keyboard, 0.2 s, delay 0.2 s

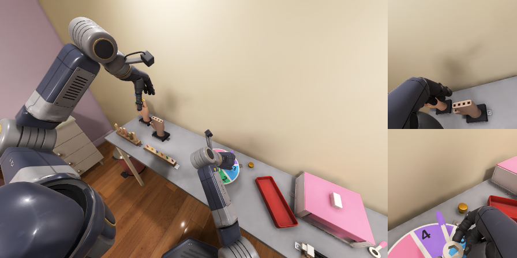R 146 562 381, 0 87 50, 100 0 -1, 14, tips 18 26 107, 18 66 108, 7 45 64, -10 42 58, -21 40 52. L -186 260 448, 0 100 0, -14 0 -99, 96, tips 15 12 123, 21 -106 124, 4 -106 125, -13 -107 122, -28 -104 102. Base. Camera 655, 0 68 73, 100 0 0

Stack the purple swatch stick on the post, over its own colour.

R> a1 f6 w5 e2 x14
